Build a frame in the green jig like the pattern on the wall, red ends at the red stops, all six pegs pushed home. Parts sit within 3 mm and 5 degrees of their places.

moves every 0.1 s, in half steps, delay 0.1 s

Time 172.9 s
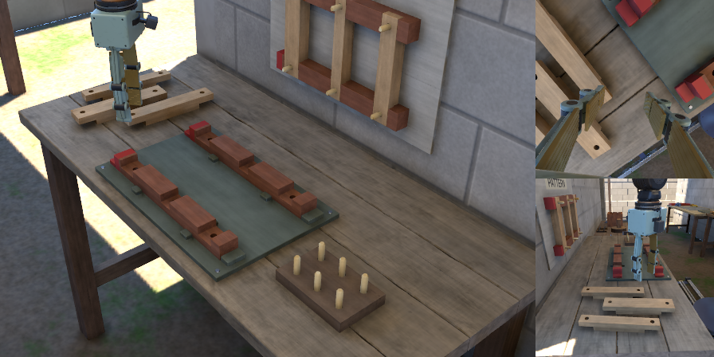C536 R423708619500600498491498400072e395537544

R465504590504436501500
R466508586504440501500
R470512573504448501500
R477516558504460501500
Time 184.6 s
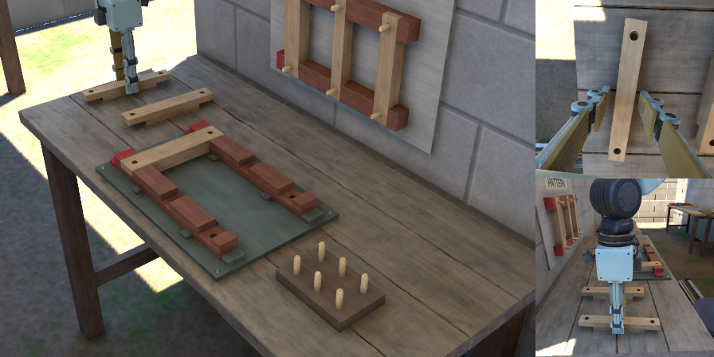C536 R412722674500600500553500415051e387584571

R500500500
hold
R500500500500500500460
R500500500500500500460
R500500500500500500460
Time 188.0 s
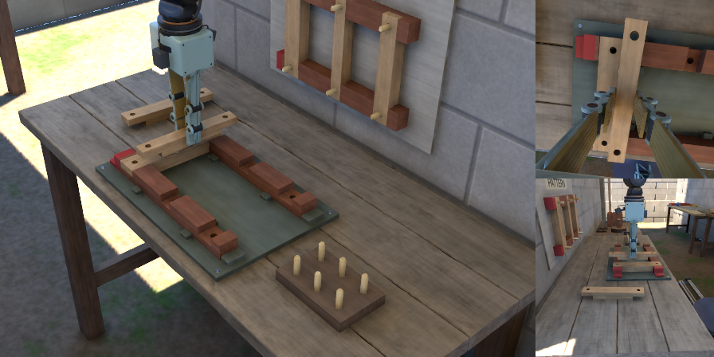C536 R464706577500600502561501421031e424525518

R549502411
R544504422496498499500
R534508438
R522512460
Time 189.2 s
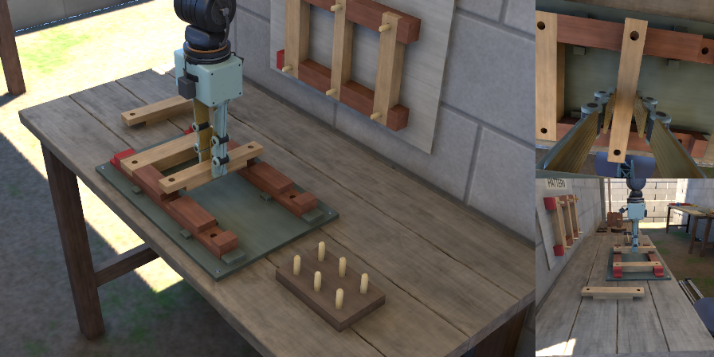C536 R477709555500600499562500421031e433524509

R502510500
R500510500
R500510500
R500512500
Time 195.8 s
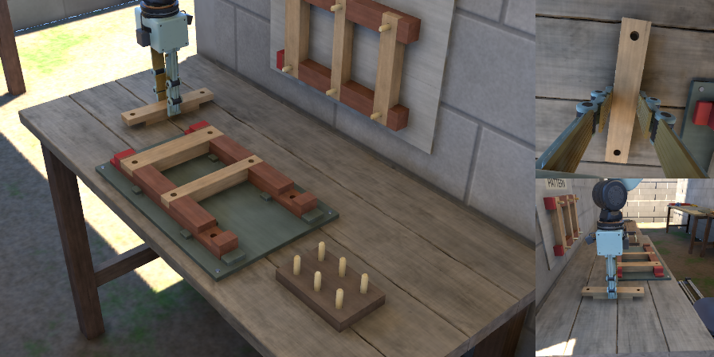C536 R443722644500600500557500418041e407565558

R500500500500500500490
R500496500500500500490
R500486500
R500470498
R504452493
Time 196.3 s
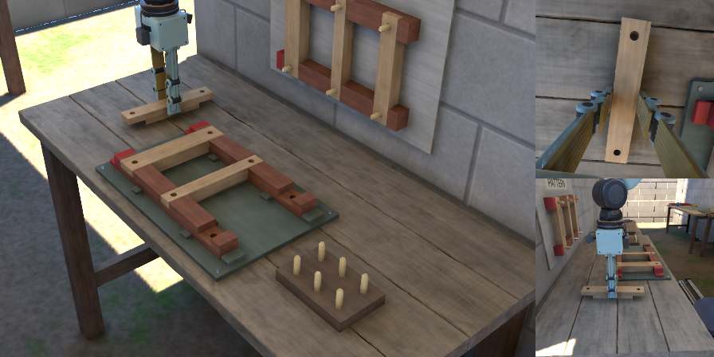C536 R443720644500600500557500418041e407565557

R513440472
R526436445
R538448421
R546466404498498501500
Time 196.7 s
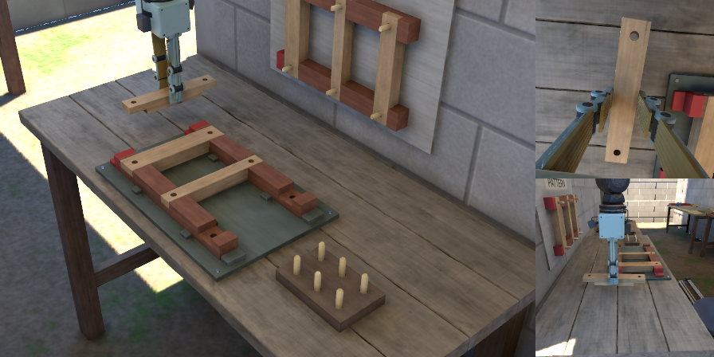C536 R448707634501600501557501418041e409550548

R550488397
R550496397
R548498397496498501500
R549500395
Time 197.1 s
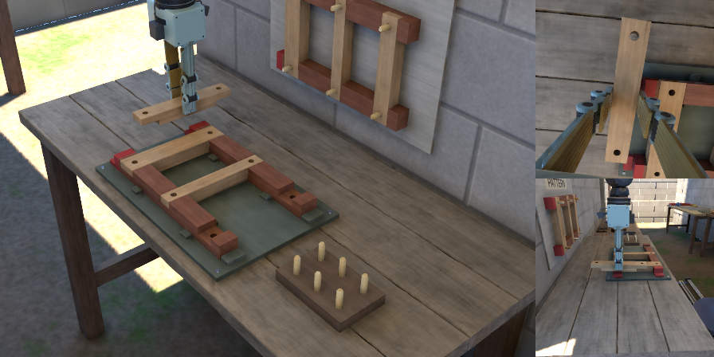C536 R458706612500600502559501419041e416539537

R551500395
R550500397
R548498397496498501500
R551498395
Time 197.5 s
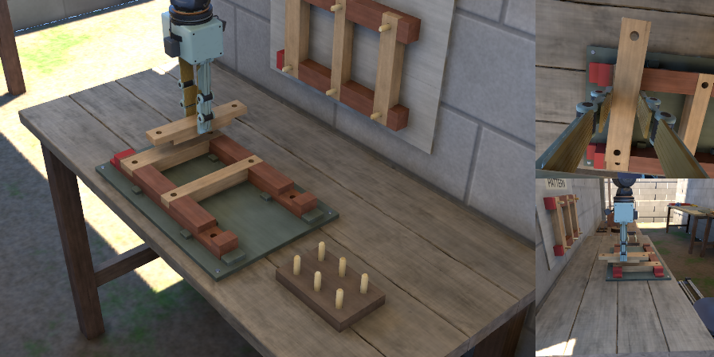C536 R469706590500600502559501420041e424532525

R551498395
R551500395496498499500
R550500397
R548498397
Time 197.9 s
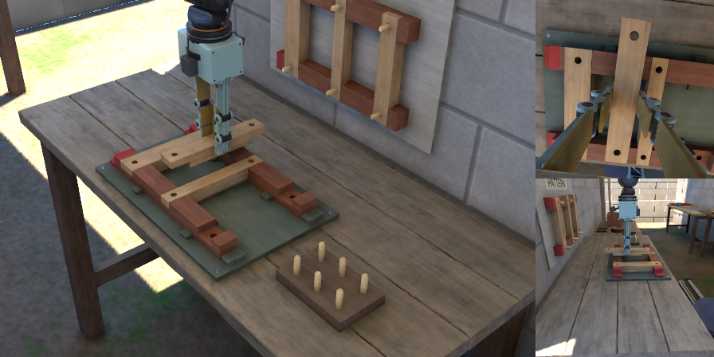C536 R478706571500600502560501420041e430528517

R550500397
R551498395496498499500
R550500397
R548502399
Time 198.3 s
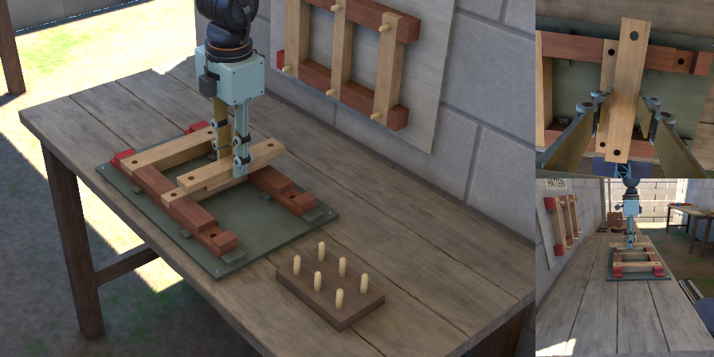C536 R490706546500600501561501421041e440523501

R543504408498498500500
R538506423
R528510443
R517512465
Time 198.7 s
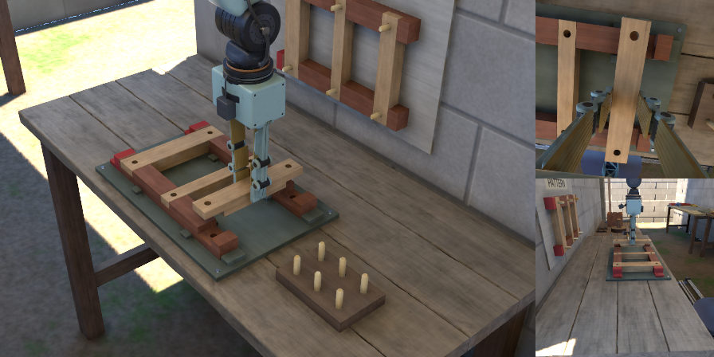C536 R497707530500600502562501422041e447522491

R508510483496500499500
R503504495
hold
hold
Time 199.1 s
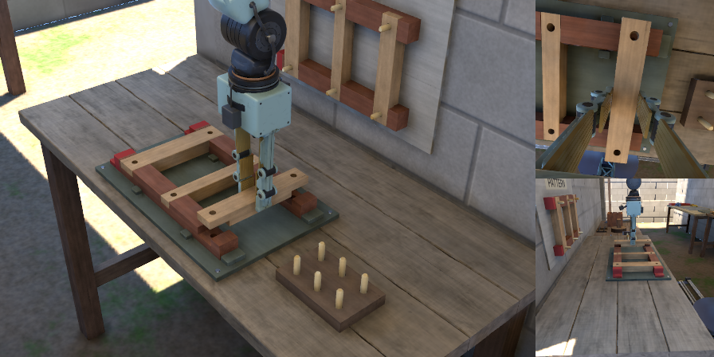C536 R499709528500600500562500422041e448523491

R500500500
R500504500
R500508500
R500510500
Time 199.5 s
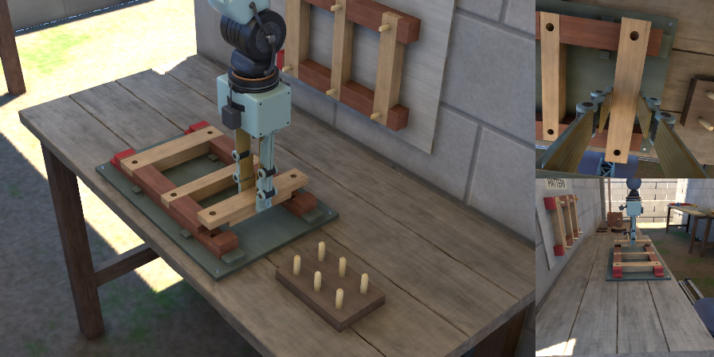C536 R499709527500600500562500422041e449524492

R500510500
R500510500
R500512500
R500510500
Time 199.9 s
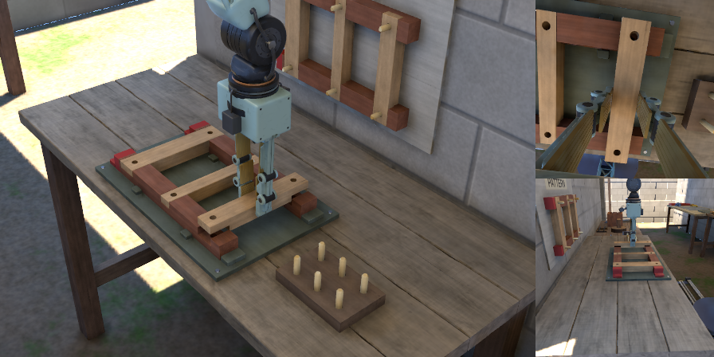C536 R499712528500600500562500422041e450526493

R500510500
R500510500
R500512500
R498512500
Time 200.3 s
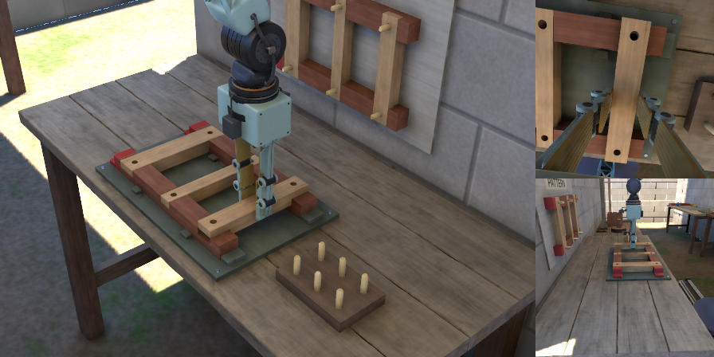C536 R499714528500600500562500422041e451527493

R500512500
R500510500
R500510500
R500510500
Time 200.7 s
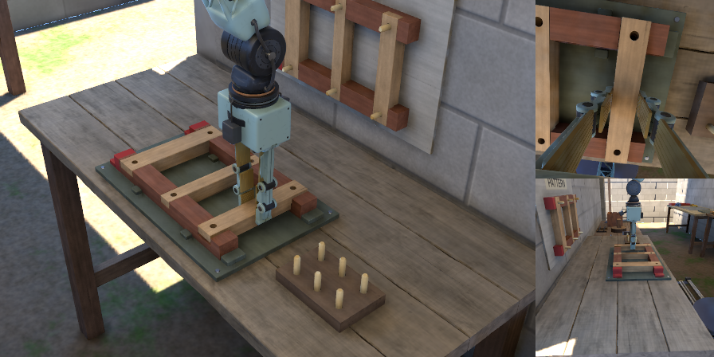C536 R499717528500600500562500422041e452529494

R500510500
R500508500
hold
hold
R500506500500500500512
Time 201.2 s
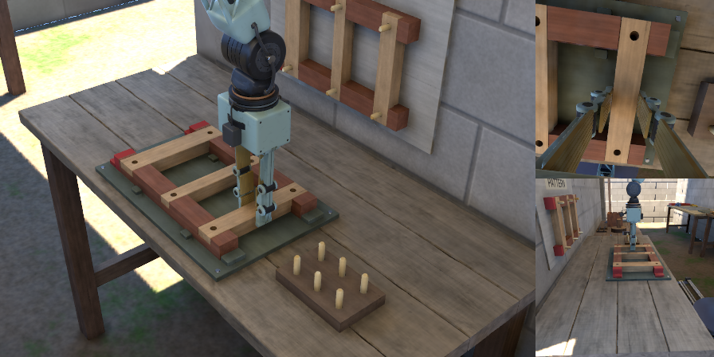C536 R499718528500600500562500422041e453530495

R500504500
R500502500
R500496500
R500488500
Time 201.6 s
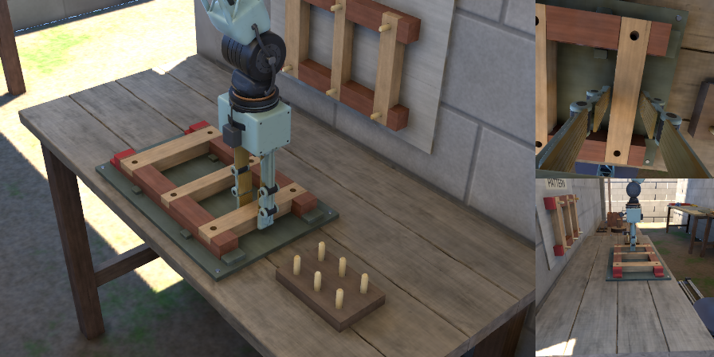C536 R499718528500600500562500422054e453530495

R500484500
R500472500
R500464500
R503448497
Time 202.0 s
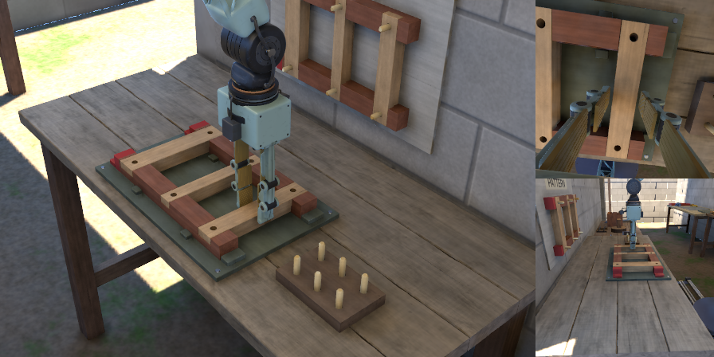C536 R499713528500600500562500422054e450526493

R511436490
R527428474
R544430455
R558448440
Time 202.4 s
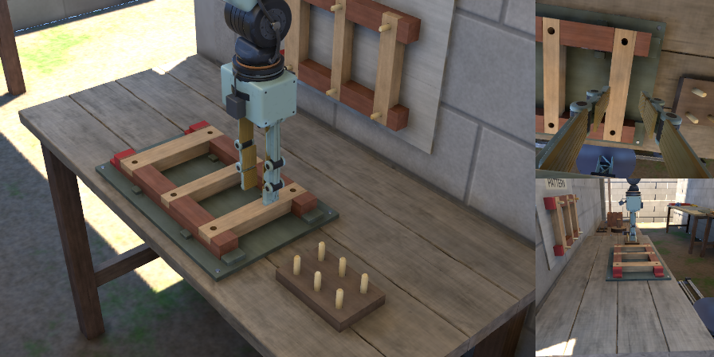C536 R504698522500600500562500422054e446518484

R568470432
R574492428
R574504428
R571516431
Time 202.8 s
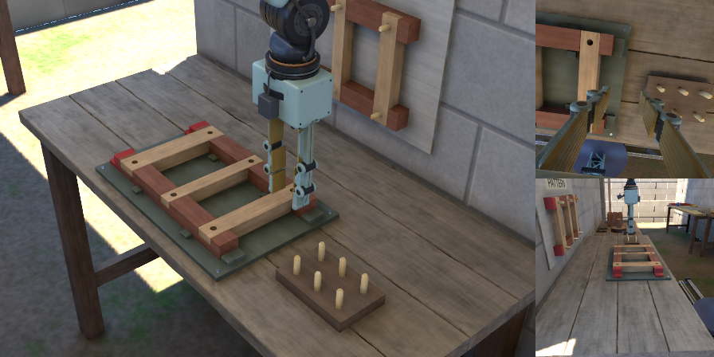C536 R516694510499600501562501422054e451517476

R563528437
R547540452
R530544468
R516536485
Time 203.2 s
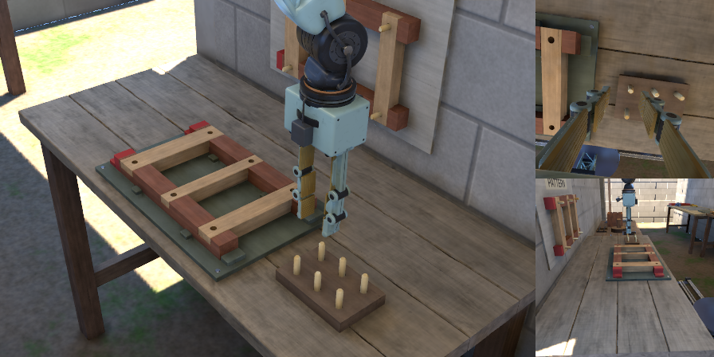C536 R528701498499600501562502422054e461523468

R506528493
hold
hold
hold
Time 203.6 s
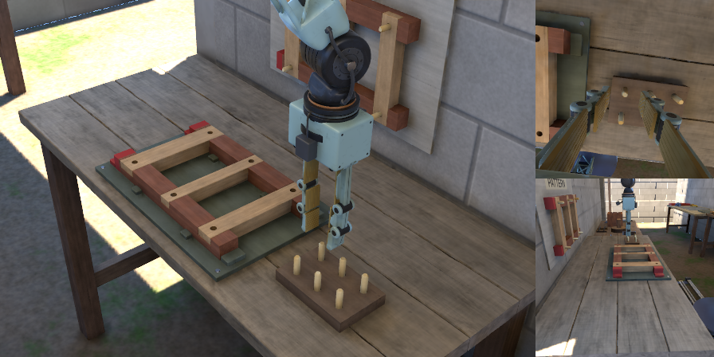C536 R529705496500600500562500422054e464527469

hold
R500510500500500500480
R500522500
R502534500
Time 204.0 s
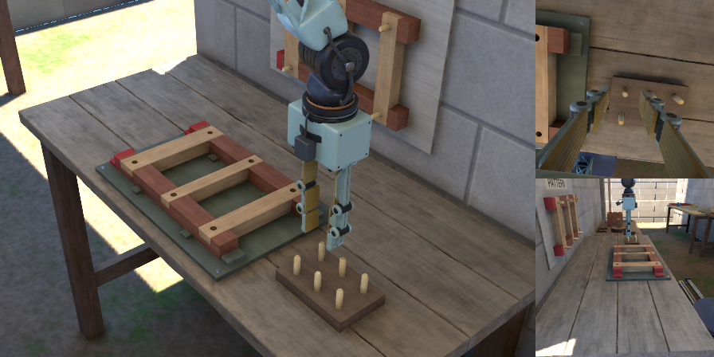C536 R529706496500600500562500422053e464527469

R500538500
R500530500
R500518500
R500508500
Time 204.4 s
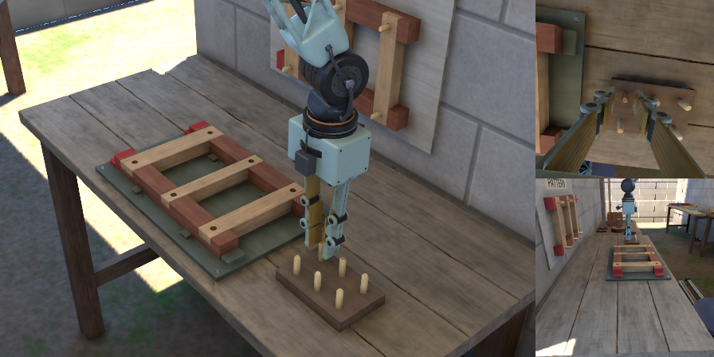C536 R529713496500600500562500422033e468531470

hold
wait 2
R500500500500500500466
hold
hold
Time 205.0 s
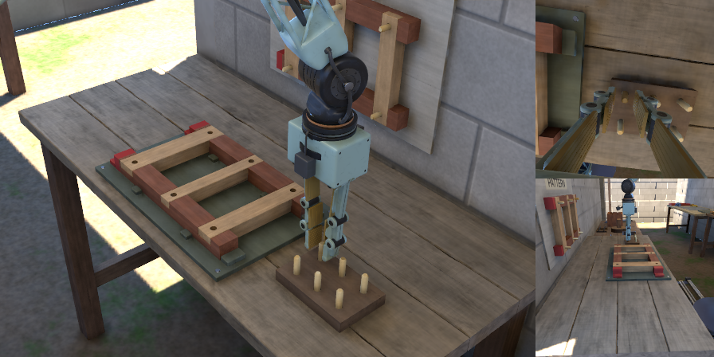C536 R529714496500600500562500422033e468532470

hold
hold
hold
R500496500
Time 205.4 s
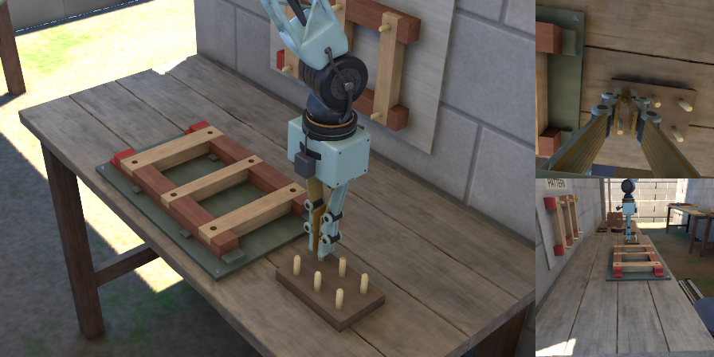C536 R529714496500600500562500422010e468532470

R500486500
R500472500
R500460500
R494452509
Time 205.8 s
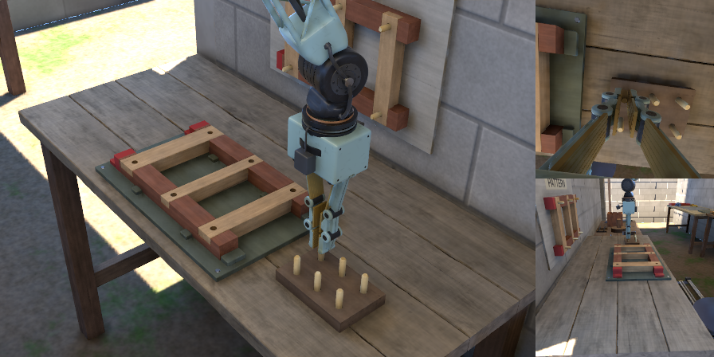C536 R529710496500600500562500422010e466528469

R485446527
R472454553
R458466576
R448482592
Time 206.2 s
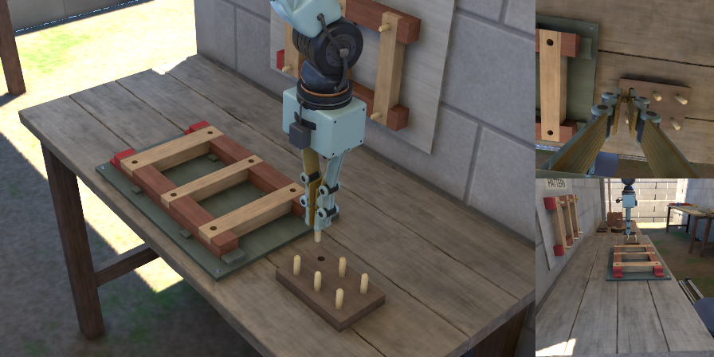C536 R527700502500600500562500422010e460523471

R446492600
R447498598
R447502596
R445500598
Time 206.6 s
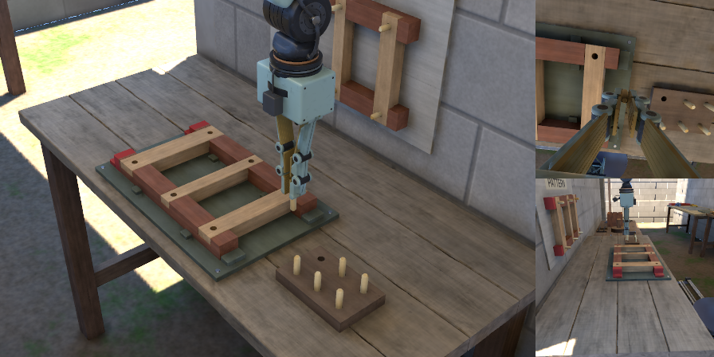C536 R516698522501600499562498422010e452522484

R447500598
R447500598
R447502598
R445502598
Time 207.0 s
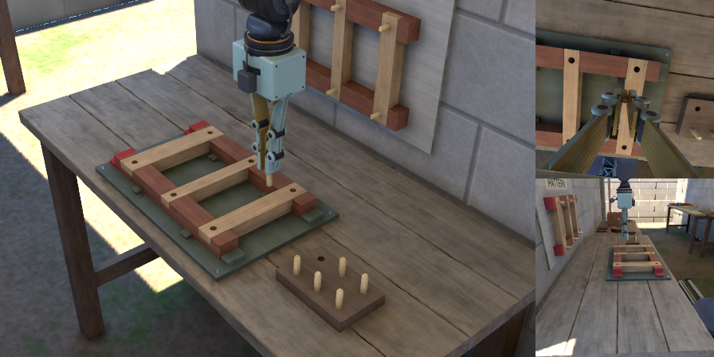C536 R503698545500600499562499422010e443524499

R445500596
R447500598
R447500598
R449500599
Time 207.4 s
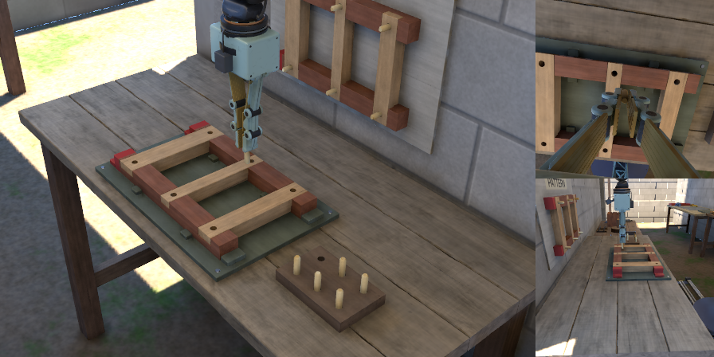C536 R493698563500600499562499422010e437526508

R447500596
R447502596
R448504594
R454506585
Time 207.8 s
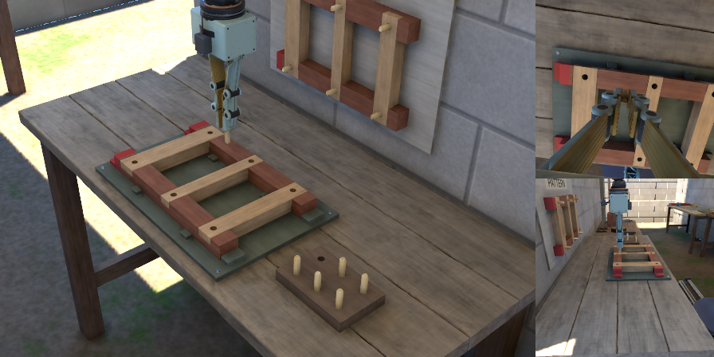C536 R480698586500600499562499422010e427531522

R462512571
R473514551
R482514531
R492512515
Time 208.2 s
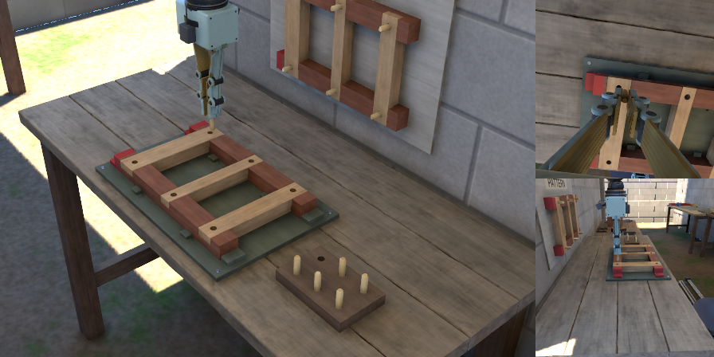C536 R473700599500600499562499422010e424535528

hold
hold
hold
hold
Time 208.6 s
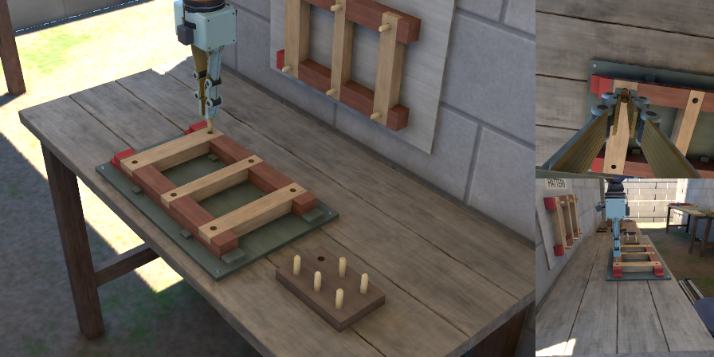C536 R472702601500600500562500422010e424536529

R500506500
R500510500
R500516500
R500518500
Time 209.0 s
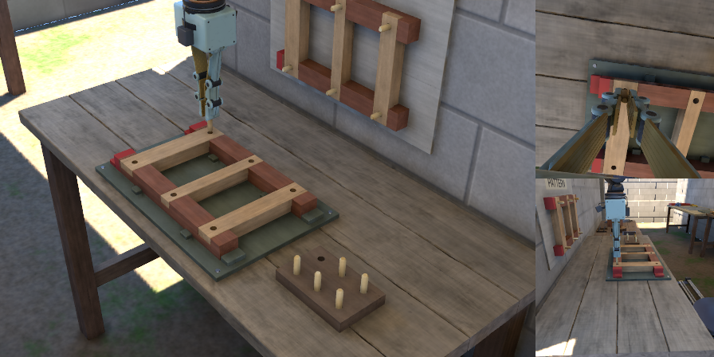C536 R472703601500600500562500422010e424537530

R500522500
R500526500
R500528500
R500528500
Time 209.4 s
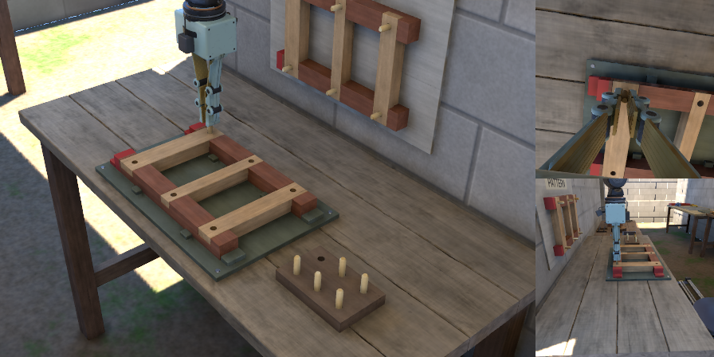C536 R472707601500600500562500422010e425540531

R500520500
R500512500
R500506500
hold
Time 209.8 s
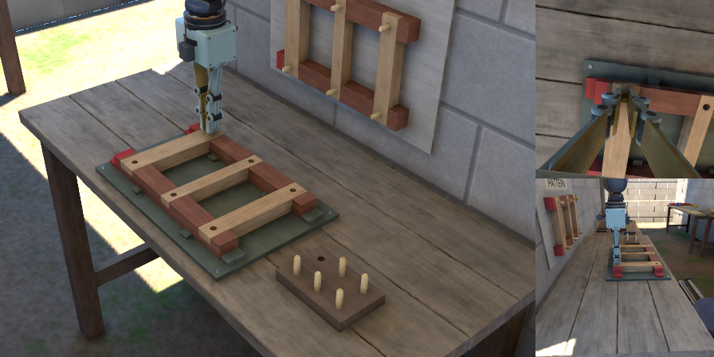C536 R472711601500600500562500422010e426542533

hold
R500504500500500500523
hold
R500502500
R500496500
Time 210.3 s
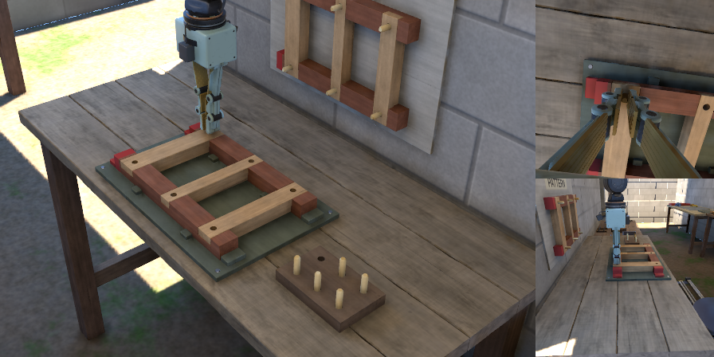C536 R472711601500600500562500422013e426542533

R500484500
R500474500
R501458496
R504444491
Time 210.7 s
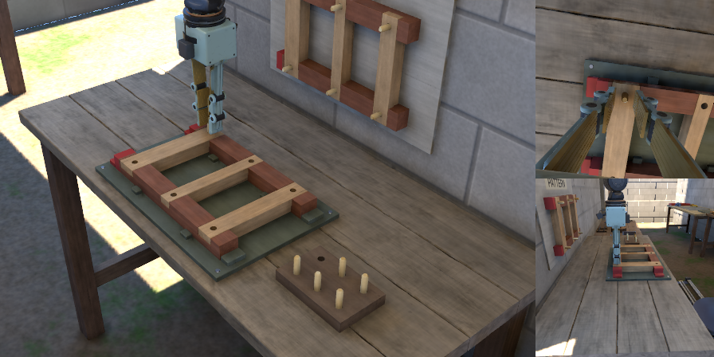C536 R472709601500600500562500422034e426540532

R512428470
R521422448
R532436421
R540460407
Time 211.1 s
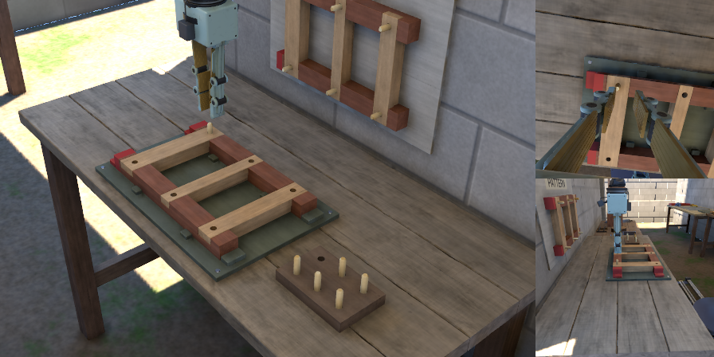C536 R475695595500600501562500422034e424530524

R542486397
R541492393
R543500391
R545500392
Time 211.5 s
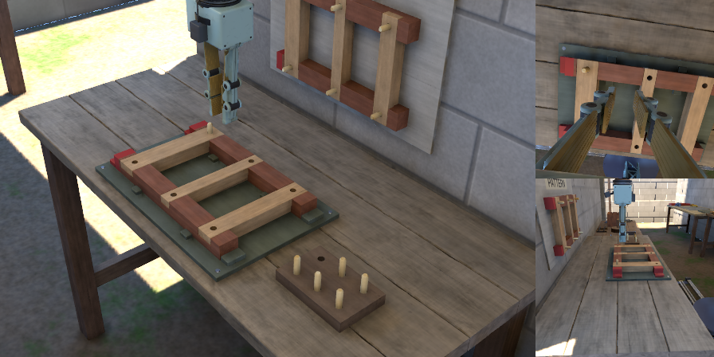C536 R483689574500600501562501422034e428521510

R543500391
R543502393
R543500393
R543502393
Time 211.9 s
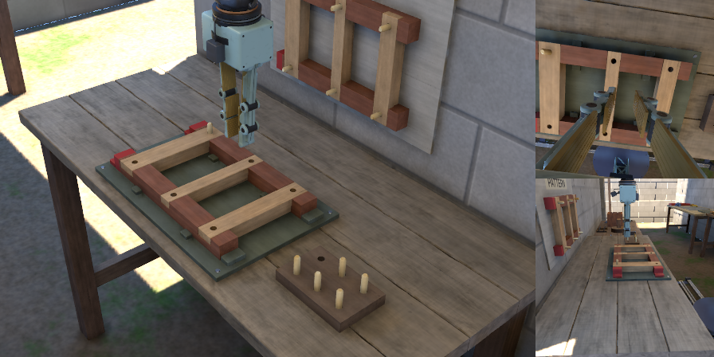C536 R493689549500600502562502422034e436515494

R543500393
R543500393
R543500393
R543502393
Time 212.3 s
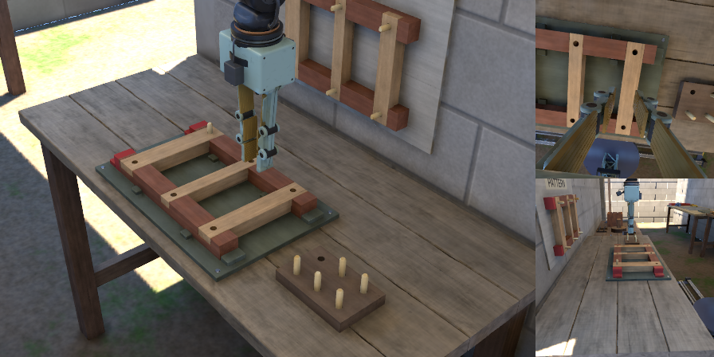C536 R502689526499600502562502422034e442512481

R543502393
R543504393
R542518397
R541538403
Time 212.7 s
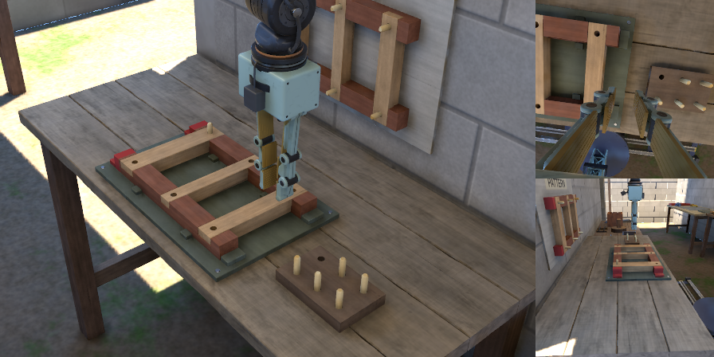C536 R510689507499600502562502422034e447511471

R532564419
R526580438
R514584466
R506574483
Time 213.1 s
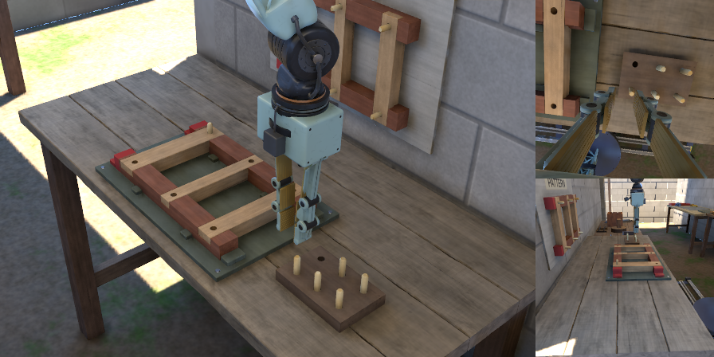C536 R517703488499600501562502422034e460521464

R501554496
R500534500
R500518502
hold
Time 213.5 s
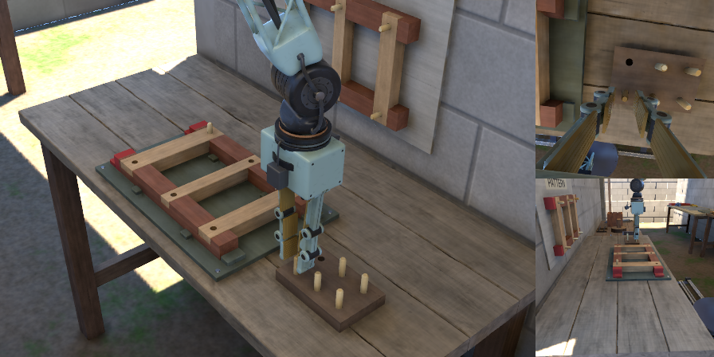C536 R518714487499600500562501422034e465526466

hold
hold
R500500500500500500466
hold
hold
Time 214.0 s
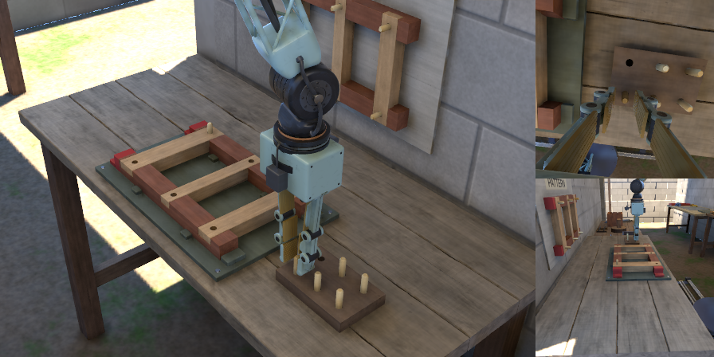C536 R518714487500600500562500422034e465526466

hold
hold
hold
R500498500
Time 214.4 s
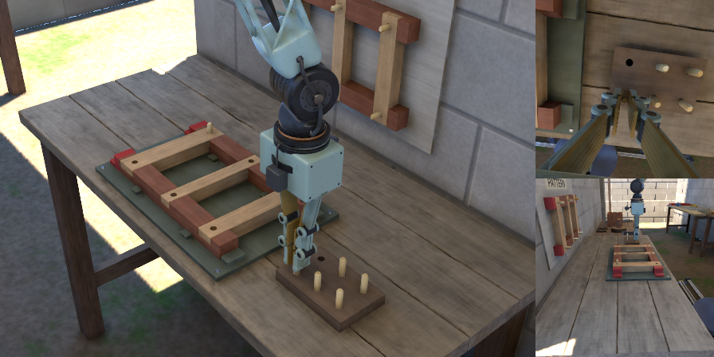C536 R518714487500600500562500422011e465526466

R500490500
R500480500
R500466500
R498456501
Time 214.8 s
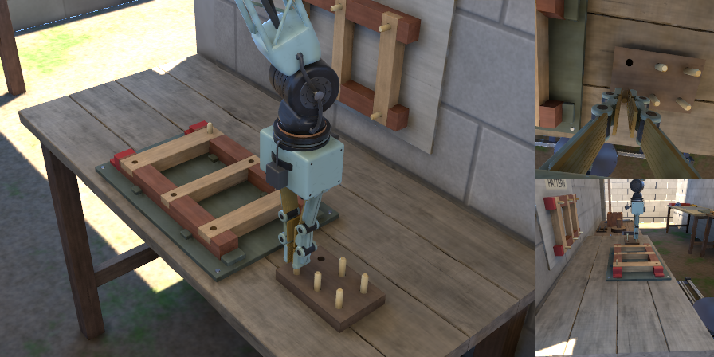C536 R518711487500600500562500422010e462523465

R485450513
R470450530
R448460553
R430474567
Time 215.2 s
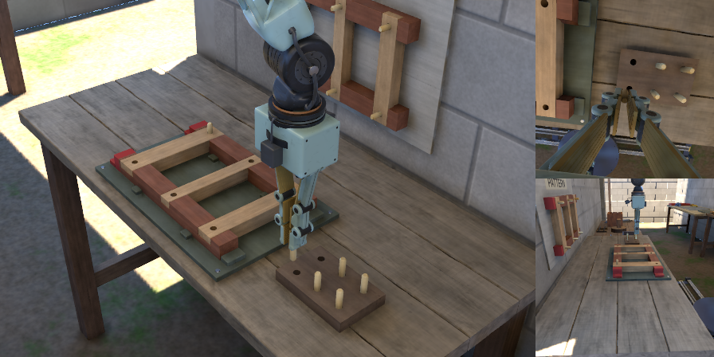C536 R513701491500600500562500422010e454515467

R422488575
R421496579
R421500579
R419502577
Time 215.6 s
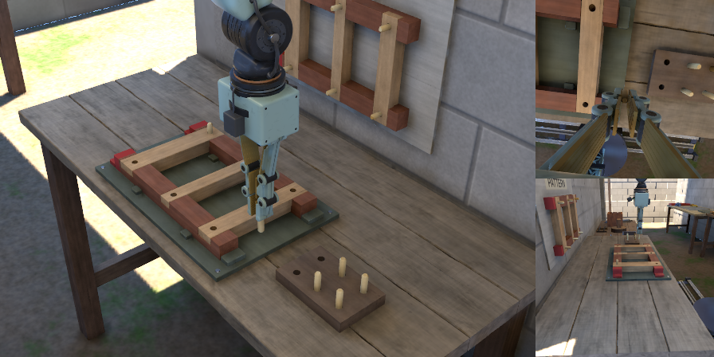C536 R497698507501600499562498422010e443512478

R419500577
R421500577
R423500578
R421500577
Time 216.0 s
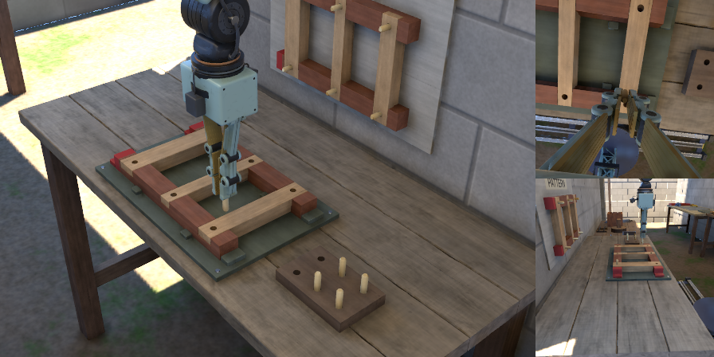C536 R480698523501600499562498422010e433510490

R421500579
R421500577
R421500577
R419502579
